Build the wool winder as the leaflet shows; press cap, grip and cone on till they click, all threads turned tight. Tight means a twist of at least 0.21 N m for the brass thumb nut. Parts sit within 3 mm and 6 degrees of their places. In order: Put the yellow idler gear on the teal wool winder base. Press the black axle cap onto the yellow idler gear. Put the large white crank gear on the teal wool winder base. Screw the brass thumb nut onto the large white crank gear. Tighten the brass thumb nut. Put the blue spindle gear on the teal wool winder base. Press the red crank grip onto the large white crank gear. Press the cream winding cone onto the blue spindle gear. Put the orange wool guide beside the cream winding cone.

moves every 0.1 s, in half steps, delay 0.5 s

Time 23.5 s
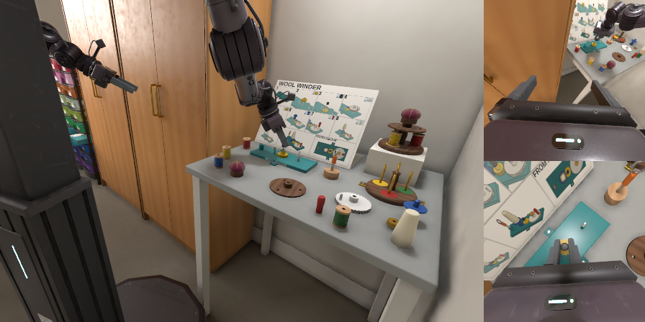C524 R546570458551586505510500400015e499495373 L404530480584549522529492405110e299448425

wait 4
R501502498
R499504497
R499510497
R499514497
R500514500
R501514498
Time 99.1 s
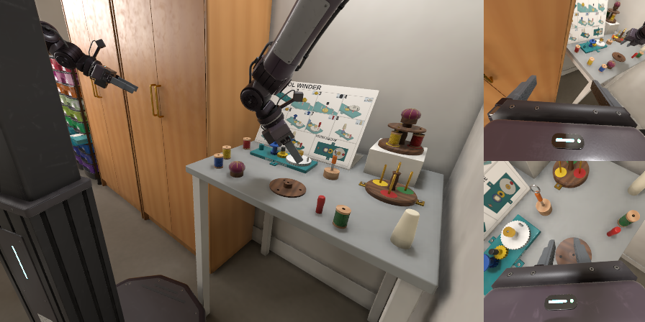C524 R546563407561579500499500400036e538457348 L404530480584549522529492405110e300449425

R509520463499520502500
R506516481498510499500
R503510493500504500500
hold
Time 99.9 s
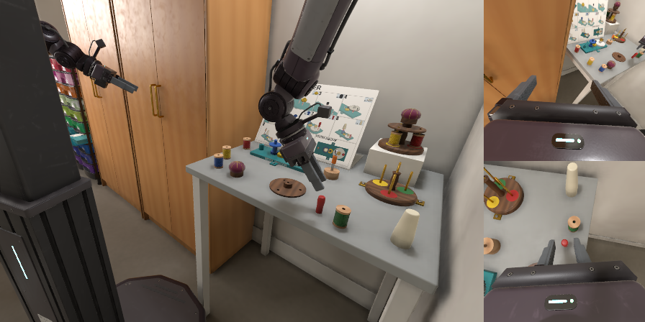C524 R553567376555580475459500409036e533454336 L404530480584549522529492405110e300449425

R507528499
R510536498
R510536496
R507528494
R504518495
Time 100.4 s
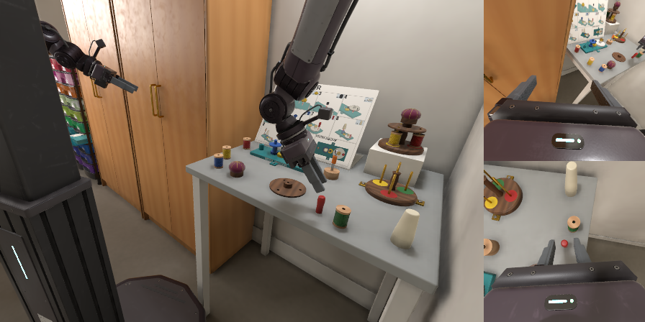C524 R553568376555580475459500409036e533454336 L404530480584549522529492405110e300449425

hold
hold
R498498499500500500464
hold
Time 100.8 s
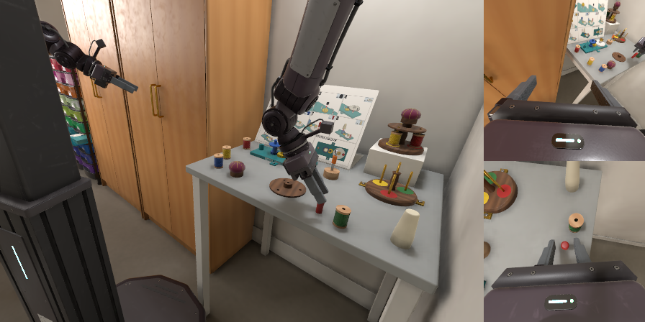C524 R555575376555580475459500409036e532458338 L404530480584549522529492405110e300449425

hold
hold
hold
hold
hold
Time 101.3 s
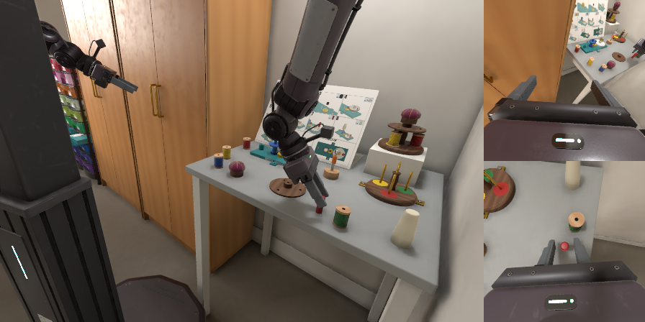C524 R556577375555580475459500409036e532459339 L404530480584549522529492405110e300449425

hold
R499488497
R500476500
R502472516500496500500
R503474534499492497500
R510480560499492497500
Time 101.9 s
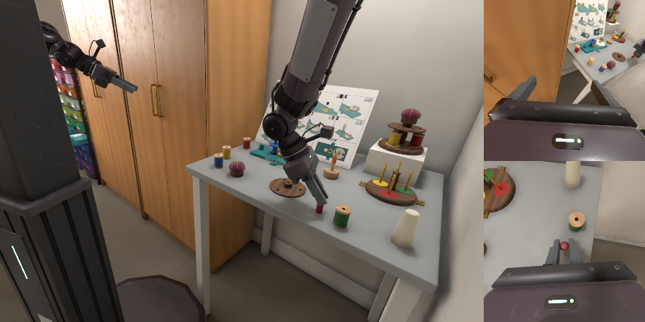C524 R556577375555580475459500409016e532459339 L404530480584549522529492405110e300449425

R514486581500492500500
R514486592500490500500
R512486596501488498500
R514484597501488498500
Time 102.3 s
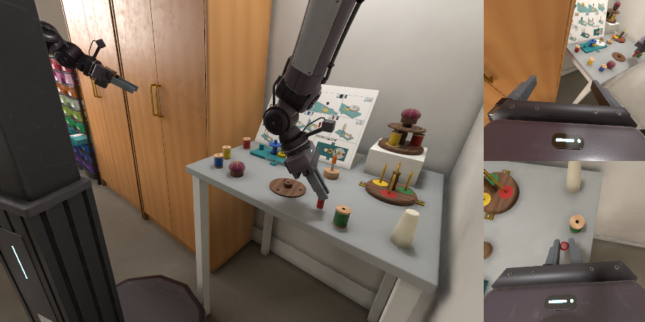C524 R556572378555580476461500408016e533457338 L404530480584549522529492405110e300449425

R514482597502490501500
R512482596502490501500
R510482595500490500500
R510482595500490500500
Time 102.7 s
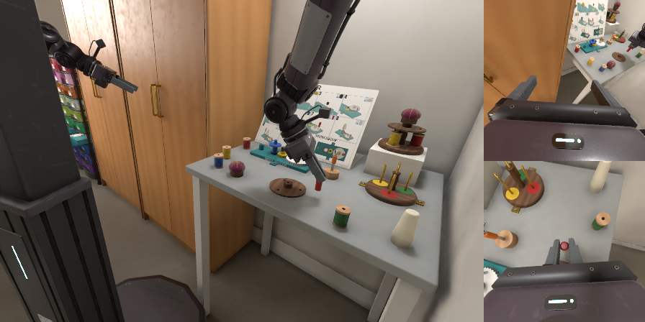C524 R559569394557580480466500406016e532463342 L404530480584549522529492405110e300449425

R511484593502492501500
R509492577502492501500
R507500561500492500500
R504506536
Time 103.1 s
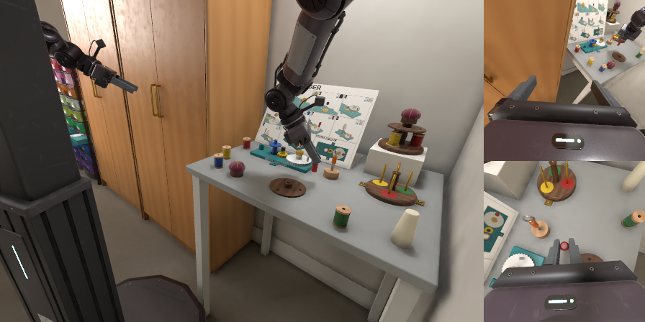C524 R562565418559580485475500403016e530473356 L404530480584549522529492405110e300449425

R502508516502498501500
hold
R501500498
hold
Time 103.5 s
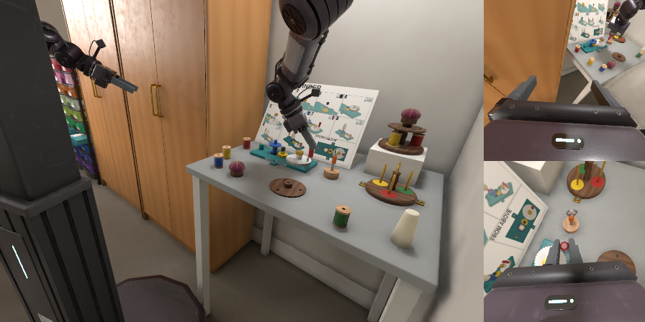C524 R565563438559580489482500402016e529476368 L404530480584549522529492405110e300448425

hold
hold
hold
R498498499
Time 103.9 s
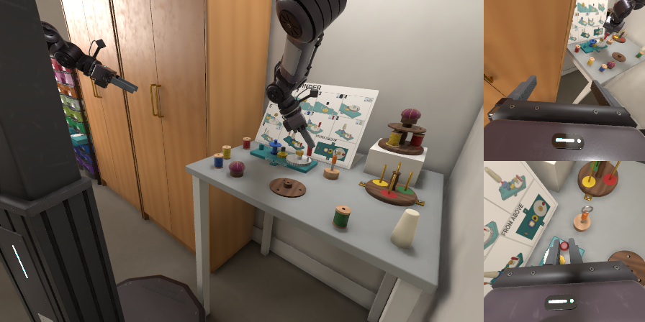C524 R565564442559580490483500401016e529476371 L404530480584549522529492405110e300448425

R496498498
hold
hold
hold
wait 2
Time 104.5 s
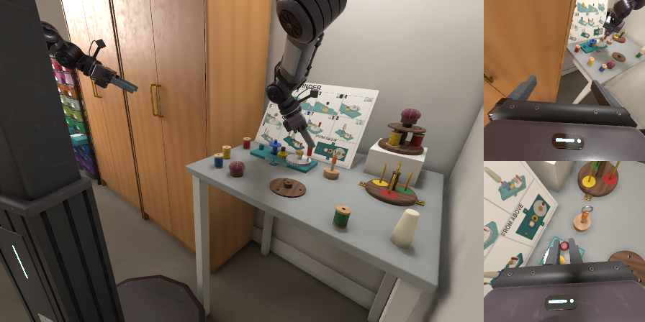C524 R565565442559580490483500401016e529476371 L404530480584549522529492405110e300448425

hold
R501502498
R501504498
R499508497
R499510497
R499510497500498500500
R499510497
R501506498
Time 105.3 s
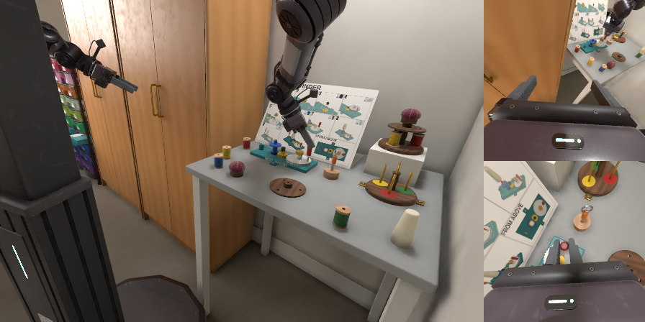C524 R565565442559580490483500401016e529476371 L404530480584549522529492405110e300448425

hold
hold
hold
R499508497
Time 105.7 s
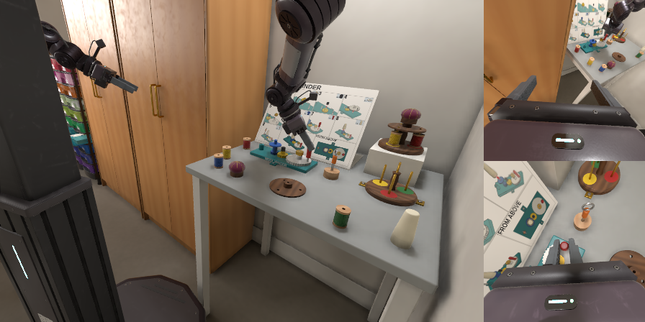C524 R565567442559580491484501401016e529476372 L404530480584549522529492405110e300448425

R501518498
R501522498
R503522497
R503526497500500500500
